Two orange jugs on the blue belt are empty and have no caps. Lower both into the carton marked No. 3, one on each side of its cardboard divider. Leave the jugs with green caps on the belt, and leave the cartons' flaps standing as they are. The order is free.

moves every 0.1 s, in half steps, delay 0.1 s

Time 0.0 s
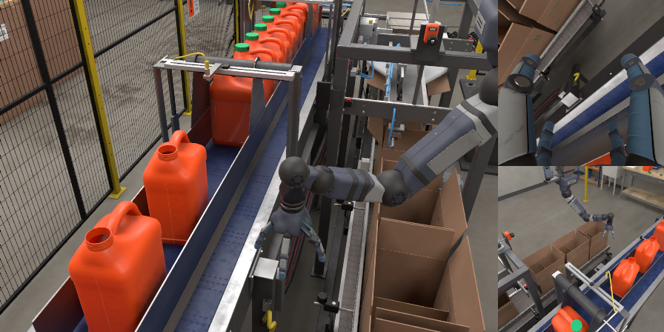C533 R524708465500600500404500528150t500414647i586500647m500586647r414500647e587665475

hold
R494496499499506502500t500504500i496500500m500496500r504500500
R486490498499514502500t500507500i493500500m500493500r507500500
R478484496498524504500t500510500i491500500m500491500r509500500
R469480494499530506500t500510500i490500500m500490500r510500500
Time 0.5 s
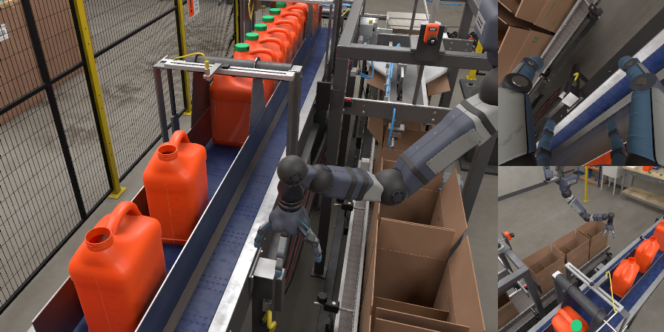C533 R522706464499600500406499535144t500420647i580500647m500580647r420500647e586664475

R468478494499534506500t500508500i490500500m500490500r510500500
R466476493497534507500t500506500i489500500m500489500r511500500
R467476495497534507500t500505500i489500500m500489500r511500500
R467474495497534507500t500506500i491500500m500491500r509500500
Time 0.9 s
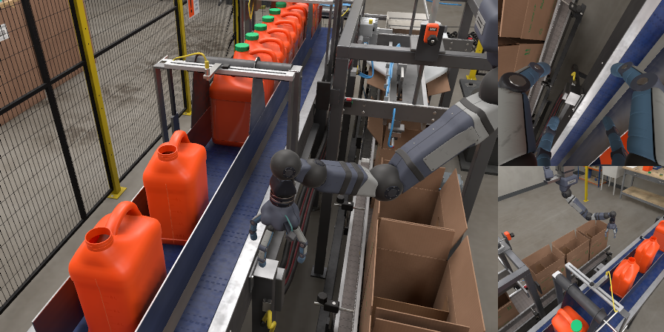C533 R515702463494600499418496558120t500430647i567500647m500567647r433500647e582660474

R468474494495534506500t500507500i496500500m500496500r504500500
R469474494495534506500i501500500m500501500r499500500
R469474494495534506500t500505500i486500499m500486499r514500499
R469472494495534506500t500497500i499500500m500499500r501500500
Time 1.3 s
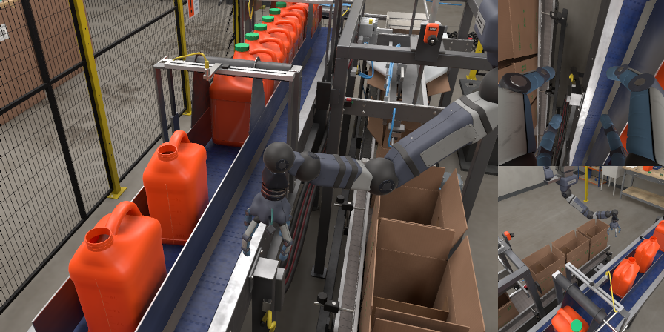C533 R507696462489599498437494577108t500438647i561500647m500561647r439500647e578655474

R469472494495534506500t500500499i501500500m500501500r499500500
R469472494495534506500t500504500i498500500m500498500r502500500
R471470495493534506500t500503500i502500500m500502500r498500500
R471470495492534507500
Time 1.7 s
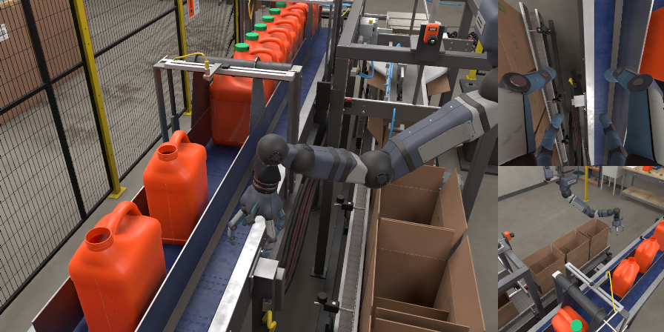C533 R501690461484599498460496591100t500440647i557500647m500557647r443500647e574649473

R471470495492534507500
R473470496491534505500
R473470496491534505500
R474468494490534506500
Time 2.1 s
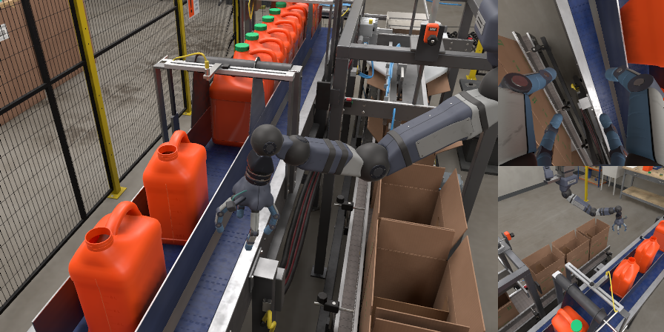C533 R495684460479598496482500598103t500440647i559500647m500559647r441500647e571644473

R474468494490532506500
R473468496491532505500
R475468497491532505500
R476468495490534506500
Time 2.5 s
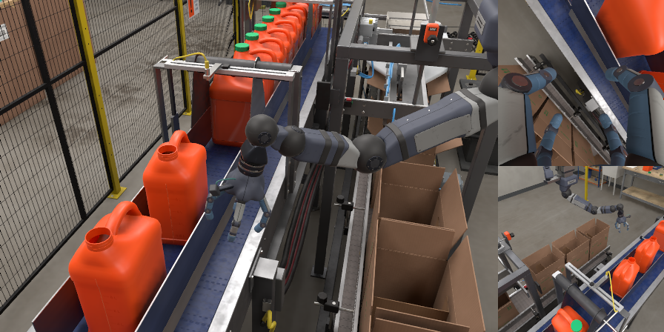C533 R488676459474596496511507599103t500440647i559500647m500559647r441500647e568638472

R478468496489534506500
R478466496489532506500
R478466496489532506500
R478464496487532505500
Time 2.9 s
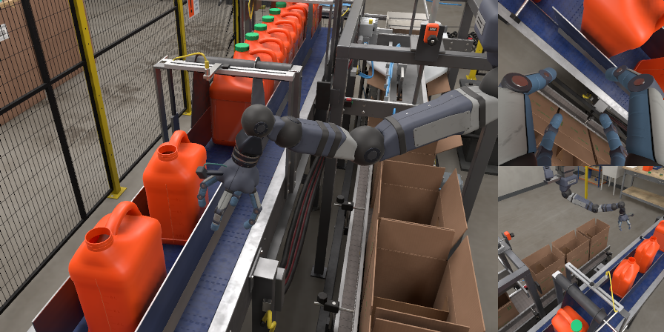C533 R483669458468595495535517592103t500440647i559500647m500559647r441500647e565632472

R478466496487532505500
R479466497487532505500
R486474498491524505500
R494488499496510503500
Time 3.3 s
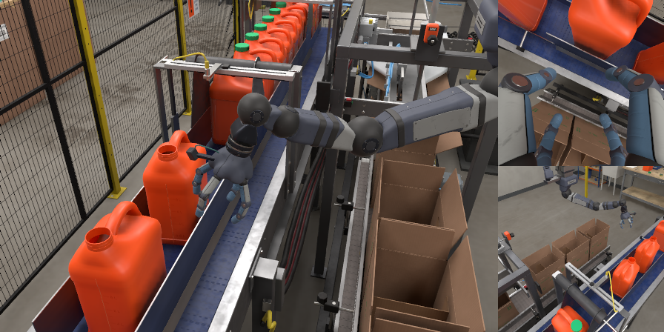C533 R478661457464593494555527579103t500440647i559500647m500559647r441500647e563626471

hold
hold
hold
B497502498
B490507491
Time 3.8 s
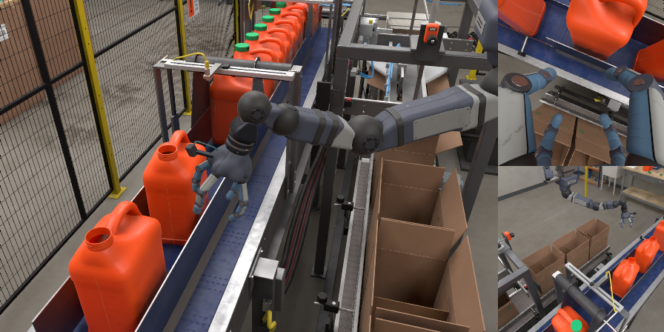C533 R478660457463593494557528578103t500440647i559500647m500559647r441500647e563625472

B480514483
B471521475
B463527468
B456531463
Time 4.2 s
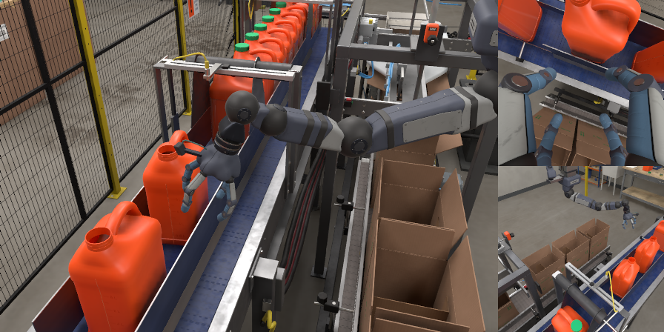C533 R469660459463593496560528575103t500440647i559500647m500559647r441500647e555625469

B452535459
B449537456
B449538455
B450537456
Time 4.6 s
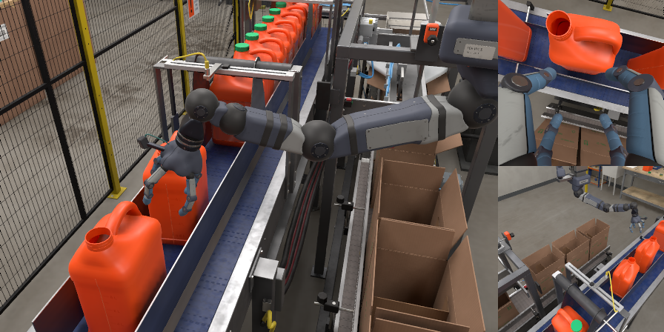C533 R447660466462593500569528567103t500440647i559500647m500559647r441500647e533625466

B453535458
R500500500 B457531463
B463526469
B472520475
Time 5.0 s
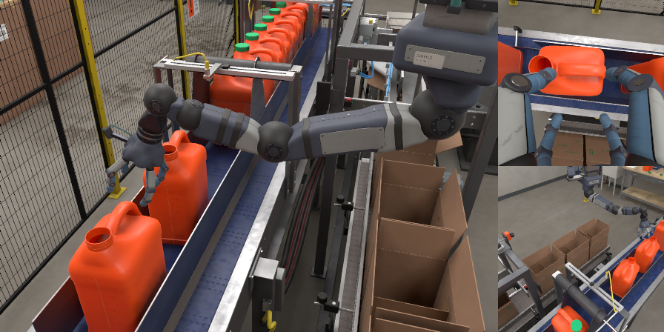C533 R425660476463593505577528558103t500440647i559500647m500559647r441500647e510625465

B481513483
B490506492
hold
hold
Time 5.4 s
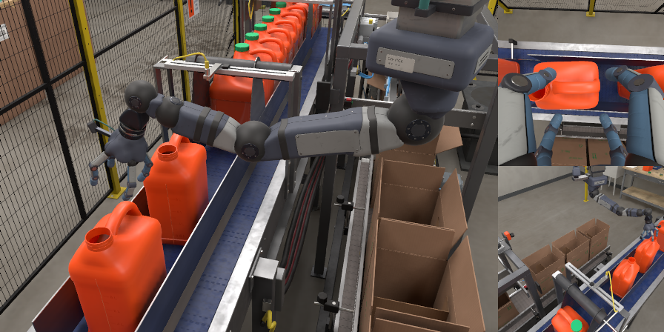C533 R415660481463593507580528553103t500440647i559500647m500559647r441500647e501625465

hold
hold
R500502500
R496518498t500504500i497500500m500497500r503500500
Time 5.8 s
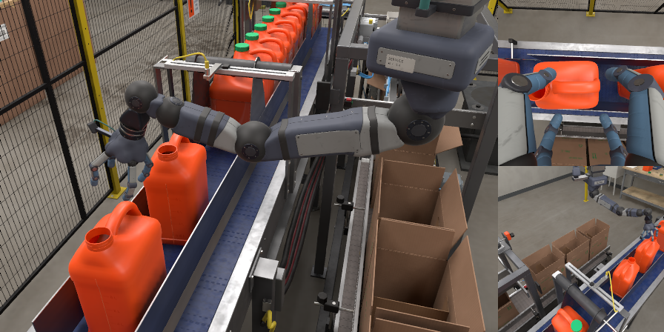C533 R416660481463593507580528553103t500440647i559500647m500559647r441500647e501625465

R495538497t500507500i494500500m500494500r506500500
R493556497500498500500t500510500i491500500m500491500r509500500
R491564496t500501500i499500500m500499500r501500500
R491564496t500507499i488500498m500488498r512500498
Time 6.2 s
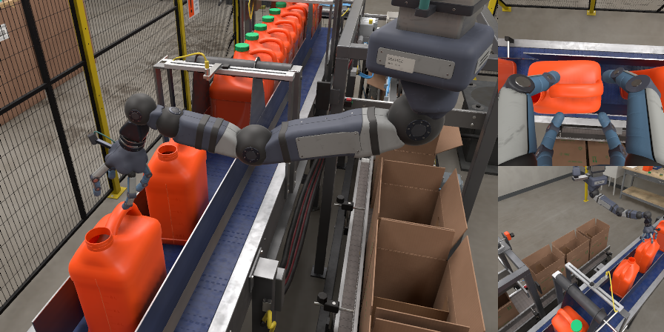C533 R414670480463593507580527554089t500448647i553500647m500553647r447500647e501627465

R495558497t500501500i499500500m500499500r501500500
R498552499497498501500t500505500i496500500m500496500r504500500
R500546500t500506499i491500499m500491499r509500499
R499526502497500501500t500516497i476500495m500476495r524500495
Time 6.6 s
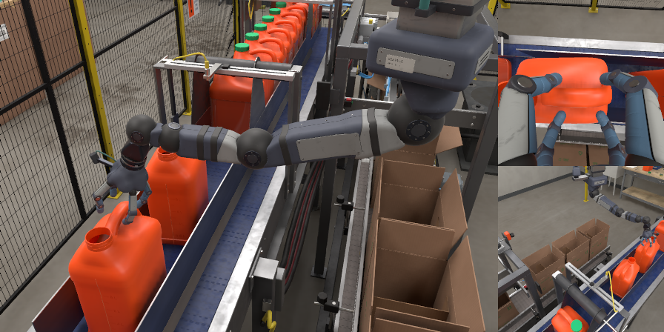C533 R414682480463593506579528554081t500452647i549500647m500549647r451500647e502629465

R499508497t500502500i498500500m500498500r502500500
Rt500495501i508500501m500508501r492500501
Rr486500502
Rr493500501
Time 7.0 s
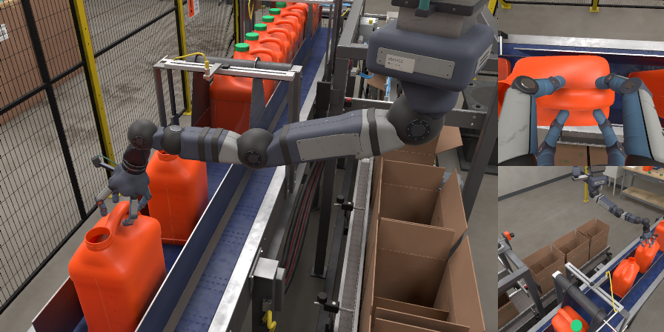C533 R413684480463593505579529554072t500455646i543500646m500543646r457500646e503630466

Rt500502500i498500500m500498500r502500500
Rt500505500i495500500m500495500r505500500
Rr505500500
Rt500505500i496500500m500496500r505500500
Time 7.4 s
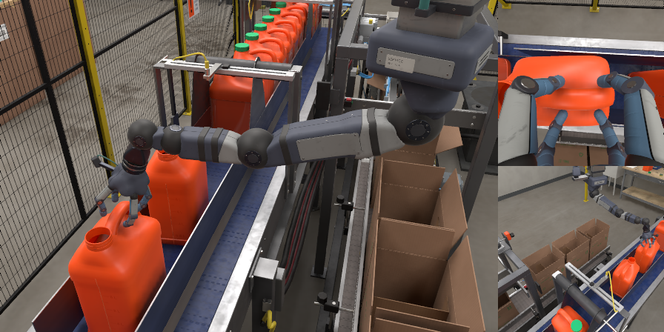C533 R413684480463593505579529554070t500457646i543500646m500543646r456500647e503630466

Rt500505500i496500500m500496500r505500500
Rt500505500i496500500m500496500r505500500
Rt500505500i496500500m500496500r505500500
Rt500505500i496500500m500496500r505500500
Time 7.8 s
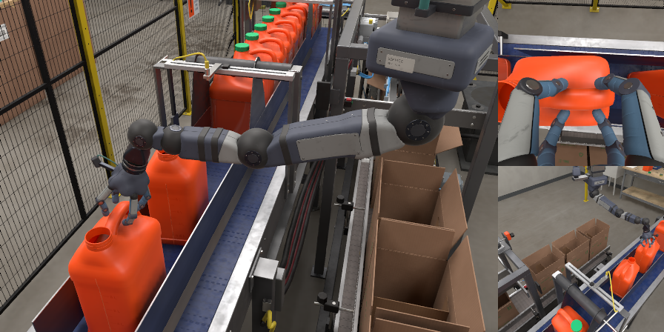C533 R413684480463593505579529554060t500463646i539500646m500539646r462500647e503630466

Rt500505500i496500500m500496500r505500500
Rt500505500i496500500m500496500r505500500
Rt500499500i496500500m500496500r505500500
Rt500499500i496500501m500496501r506499500
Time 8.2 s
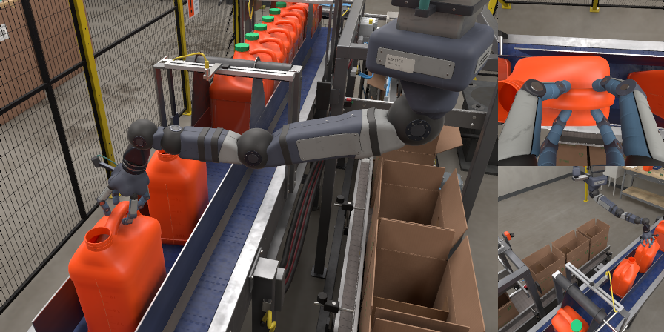C533 R413684480463593505579529554050t500467647i534500646m500534646r466501647e503630466

Ri496500501m500496501r506499500
Ri501500500m500495500r507499499
Rm500494500r507499499
Rt500506498i490501497m500492497r509499497
Rt500517494i474501490m500479491r523499490
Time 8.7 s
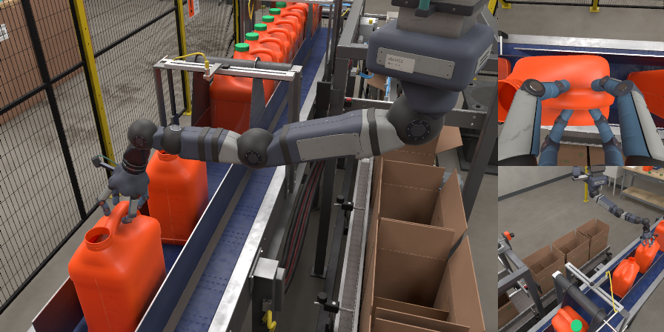C533 R413684480463593505579529554048t500466647i534499647m500529647r469501648e503630466

Rt500526488i461501480m501467481r535498480
Rt500527486i461502477m502464478r538496477
Rt500526487i467505481m505465479r535492479
R498496499i470509483m507467480r532489481
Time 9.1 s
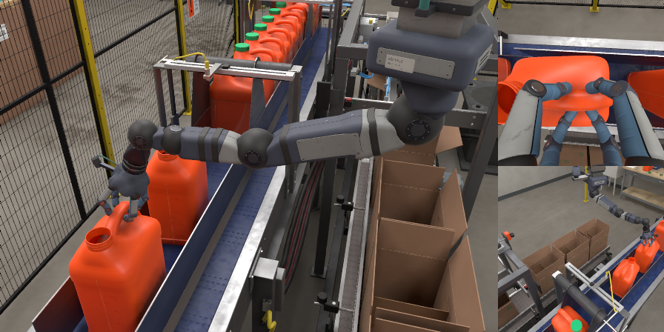C533 R414685480463593505579529554038t500471645i524494644m496525645r476507645e503630466

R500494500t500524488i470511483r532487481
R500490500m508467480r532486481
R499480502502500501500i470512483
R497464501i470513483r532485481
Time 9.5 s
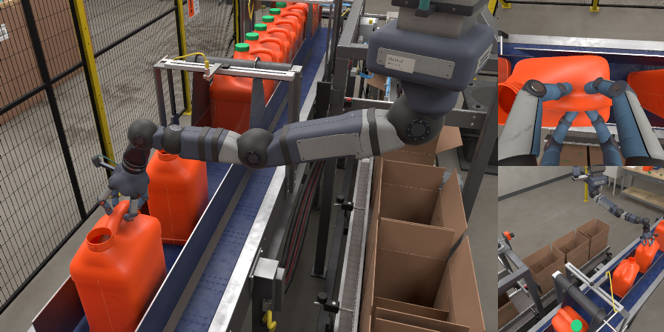C533 R414684480463593505579529554038t500471645i524494644m496524645r476507645e503630466

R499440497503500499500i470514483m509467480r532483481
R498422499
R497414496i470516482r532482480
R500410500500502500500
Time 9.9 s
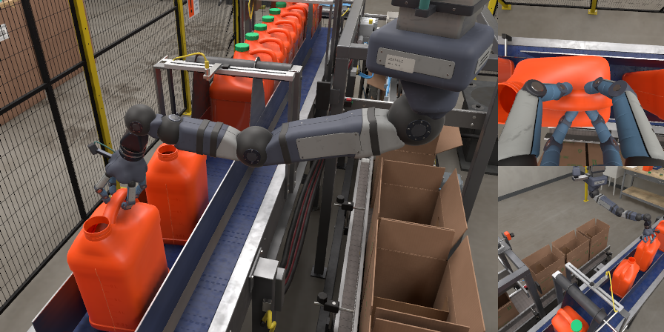C533 R414672480463593507579527555038t500471645i524494644m496524645r476507645e501627465

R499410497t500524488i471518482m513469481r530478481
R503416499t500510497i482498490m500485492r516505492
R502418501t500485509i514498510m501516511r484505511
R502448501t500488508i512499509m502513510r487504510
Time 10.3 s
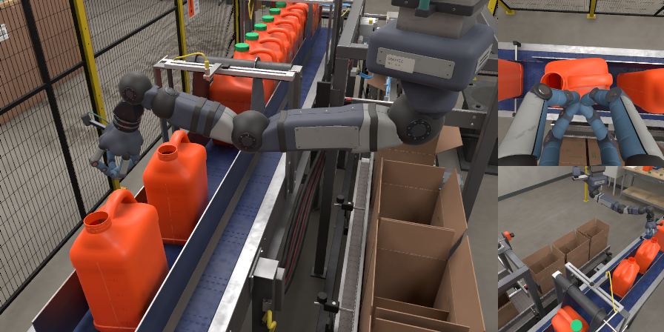C533 R414655480463593507579528554003t500487638i508502637m499506636r494495636e499617464

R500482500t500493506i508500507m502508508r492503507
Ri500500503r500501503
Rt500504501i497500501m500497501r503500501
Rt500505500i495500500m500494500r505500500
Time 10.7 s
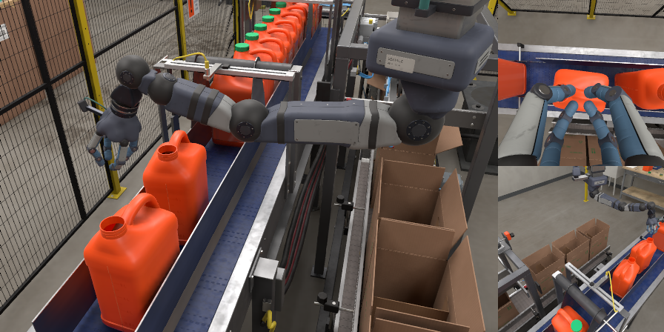C533 R414646480463593507580527554023t500478647i517500647m500517647r483500647e498611465

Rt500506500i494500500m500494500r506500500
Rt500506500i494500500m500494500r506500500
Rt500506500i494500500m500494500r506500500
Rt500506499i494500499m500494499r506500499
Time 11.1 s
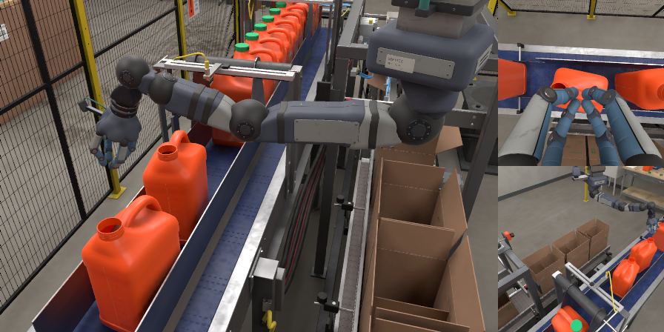C533 R414646480463593507580527554012t500483647i512500647m500512647r488500647e498611465

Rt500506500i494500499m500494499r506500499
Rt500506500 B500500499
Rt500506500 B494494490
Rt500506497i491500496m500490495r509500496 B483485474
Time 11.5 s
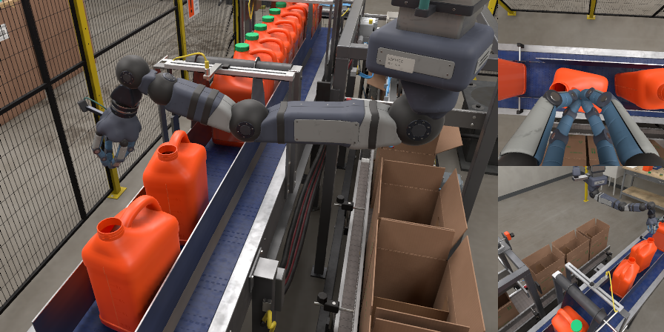C533 R414646480463593507580527554004t500489648i509500648m500509649r491500648e498611465

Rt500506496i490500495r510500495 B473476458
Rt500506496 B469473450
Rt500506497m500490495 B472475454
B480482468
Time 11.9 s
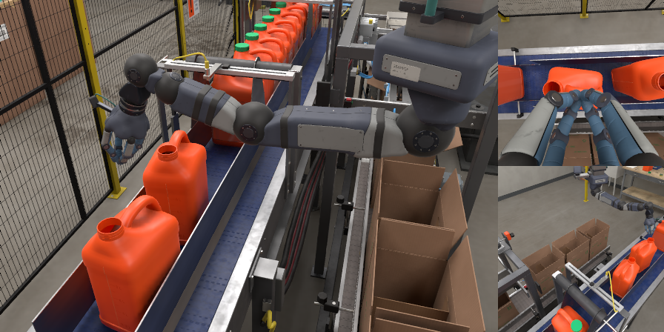C533 R418646484464593510584527547002t500490648i508500648m500509649r492500648e501611460

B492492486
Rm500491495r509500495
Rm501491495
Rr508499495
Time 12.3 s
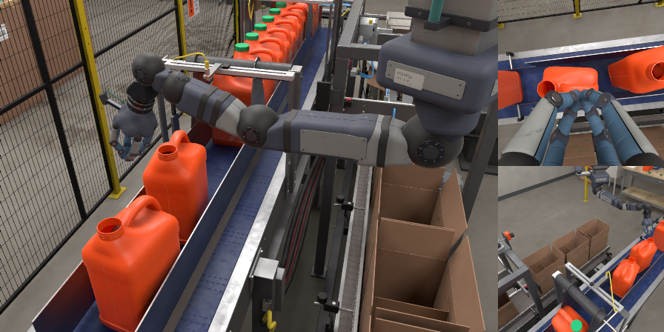C533 R422646488465593513588527540002t500490648i508500648m500509649r492500648e503611458

Rt500505497i491499496r508499496
hold
Ri492499496
Rm500492496
hold
Rr508499496
R500502500t500504497i493499496m500493496r506499496
R503508499t500492500i507499499m500507499r493499499
R504516497t500478501i529499501m500529501r471499501
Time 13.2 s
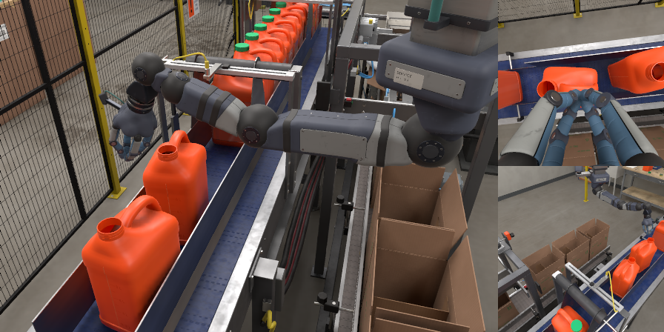C533 R422646488465593513588527540003t500490647i508499648m500508648r492499648e503612458

R504526497500502500500t500463499i540500499m500541499r459500499
R505530498t500471499i535500499m500535499
R507532499497502501500t500482498i520501498m500520498
R505532498m500508499r492501499
